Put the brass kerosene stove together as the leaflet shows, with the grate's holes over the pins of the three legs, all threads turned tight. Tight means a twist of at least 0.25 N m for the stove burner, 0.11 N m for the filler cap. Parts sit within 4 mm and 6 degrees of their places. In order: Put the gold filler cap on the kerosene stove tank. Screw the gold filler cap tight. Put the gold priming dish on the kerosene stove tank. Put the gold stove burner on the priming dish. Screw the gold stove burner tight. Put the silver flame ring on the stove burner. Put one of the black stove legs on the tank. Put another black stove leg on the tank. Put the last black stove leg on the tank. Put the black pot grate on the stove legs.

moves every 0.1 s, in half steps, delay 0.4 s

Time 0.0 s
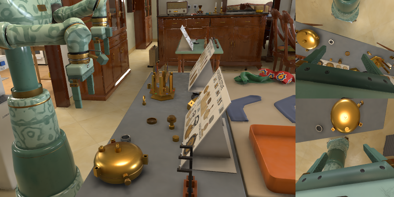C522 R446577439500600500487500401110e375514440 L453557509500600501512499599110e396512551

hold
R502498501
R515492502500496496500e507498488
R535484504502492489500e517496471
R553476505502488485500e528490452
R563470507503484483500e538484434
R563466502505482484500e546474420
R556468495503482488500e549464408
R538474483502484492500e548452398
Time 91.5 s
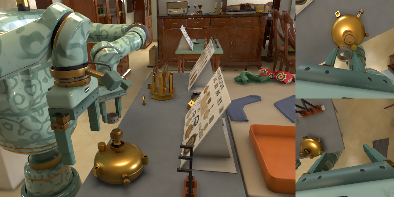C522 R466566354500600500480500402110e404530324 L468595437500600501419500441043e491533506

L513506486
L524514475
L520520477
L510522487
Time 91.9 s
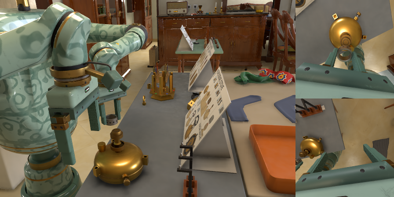C522 R466566354500600500480500402110e404530324 L468595435500600500419500441043e490533503

L503514495
hold
hold
L499498502
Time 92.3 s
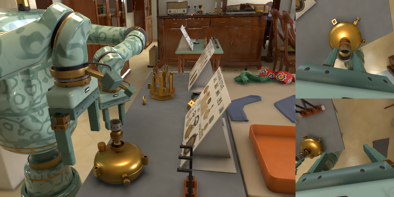C522 R466566354500600500480500402110e404530324 L472598431500600500419500441043e489536500

hold
hold
hold
L499498502
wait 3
L500500500
L500506500
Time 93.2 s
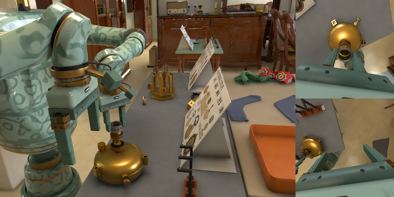C522 R466566354500600500480500402110e404530324 L472599431500600500419500441043e489537500

L500510500
L498510499
L498508499
L499508502
L499510502
L500510500
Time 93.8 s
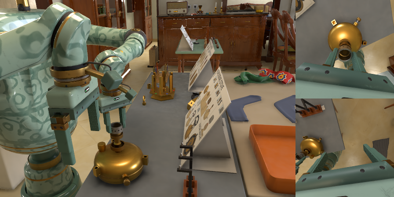C522 R466566354500600500480500402110e404530324 L472601431500600500419500441043e489538500

L500498500
hold
hold
hold
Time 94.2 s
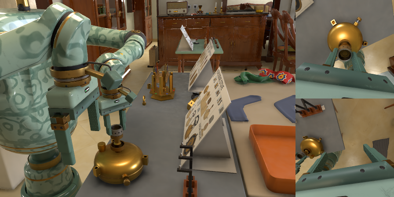C522 R466566354500600500480500402110e404530324 L472603431500600500419500441043e489540500

hold
hold
R502500504500500500460 L498500499500500500519
R518508517500500500460
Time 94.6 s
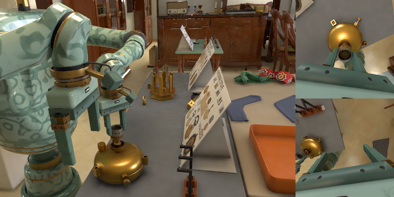C522 R466566354500600500480500402110e404530324 L472603430500600500419500441043e489540500

R538518534500500500460 L499496502
R559528553500500500460 L501476503
R573532566500500500466 L501452505
R581536572 L505434519500498500500
R582538573 L511428541500496500500
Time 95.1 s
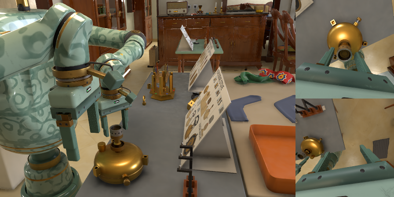C522 R468567355500600500480500402075e406530325 L472603430500600500419500441062e489540500

R584538574499500497500 L521444572500492500500
R584538574 L529464600502488501500
R583538576e582534571 L532474611502486501500
R583538576 L533476614502486501500
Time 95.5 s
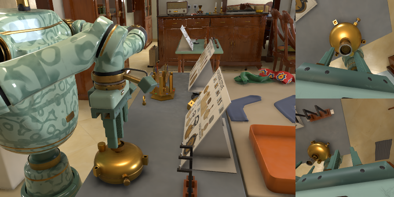C522 R483574368499600500480500402032e424534331 L472594432500600500420500440062e490533502

R584538574 L531476613502486501500
R583538572 L531476613502486501500
R580536570 L533476614502486501500
R573532566 L533474614502486501500
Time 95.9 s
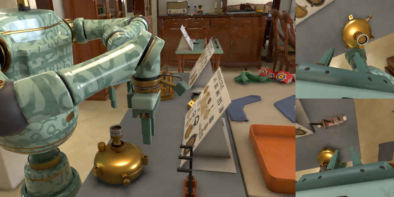C522 R501582384499600500480500402032e443540344 L478584451500600499425500434062e492526521

R558526552 L531476613502486501500
R542518536 L532476611503486499500
R522508518 L532476611503486499500
L531476613502486501500
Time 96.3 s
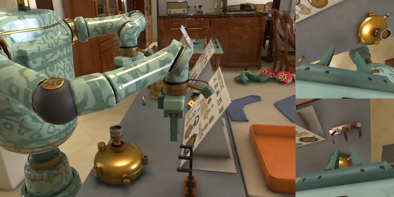C522 R519591399499600500480500402032e457545363 L485579475500600499432500427062e487523547

L531474613502486501500
L532474611503486499500
L532476609503486499500
L529480600502486501500
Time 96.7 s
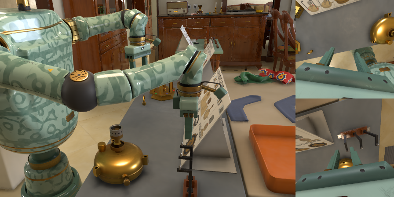C522 R528595407499600500480500402032e463545377 L492574499500600499440500420062e475522569

L523484580502490501500
L515488557502494501500
L507492532503496499500
hold
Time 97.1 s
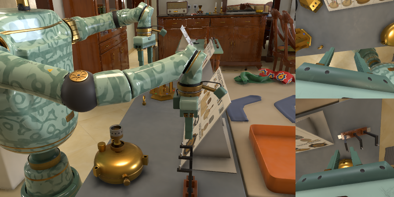C522 R528595407500600500480500402032e463545377 L499569522500600500448500414062e461523583

hold
L500500500500500500500
hold
hold
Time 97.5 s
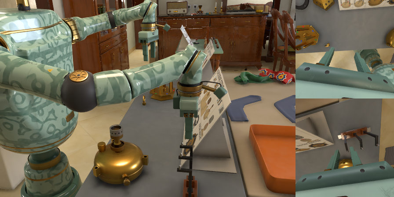C522 R528595407500600500480500402032e463545377 L502566535500600500453500412062e454523587

hold
hold
L498500499
L499500497
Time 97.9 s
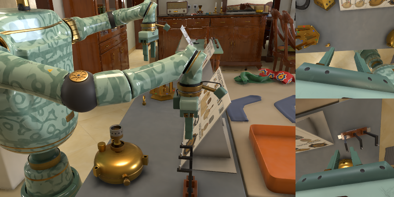C522 R528595407500600500480500402032e463545377 L503566535500600500453500412062e454524587

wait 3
R500520496
R501540491500502500500
R500548493
R500546496498500499500
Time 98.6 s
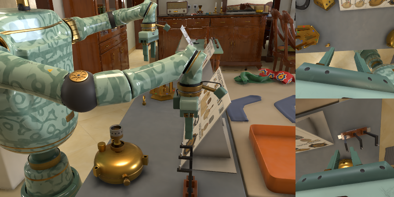C522 R528595407500600500480500402032e463545377 L503566535500600500453500411062e455523587

R498546499
R500540500
R500534500
R500526500
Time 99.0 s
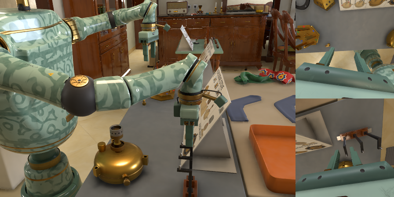C522 R529602406500600500479500402032e462549377 L503566535500600500453500412062e455524587

R498514499
hold
hold
hold
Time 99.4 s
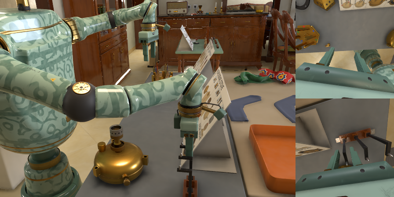C522 R529611406500600500480500402032e462553379 L503566535500600500453500412062e455523587

R500500500500500500468
hold
hold
hold
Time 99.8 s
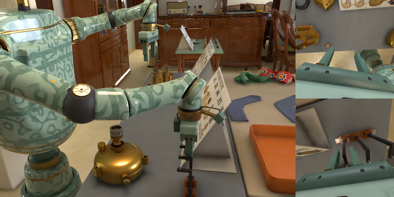C522 R529613406500600500479500402032e462554379 L503566535500600500453500412062e455523587

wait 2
R498476499
R497452501
R495432501
R486424508
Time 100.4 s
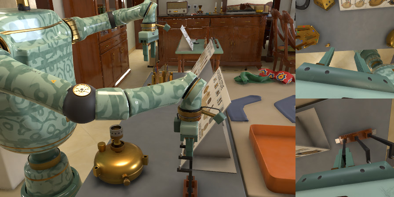C522 R529613406500600500479500402008e462554380 L503566535500600500453500412062e455523587

R460438525502502501500
R429462542
R410480552
R404488553
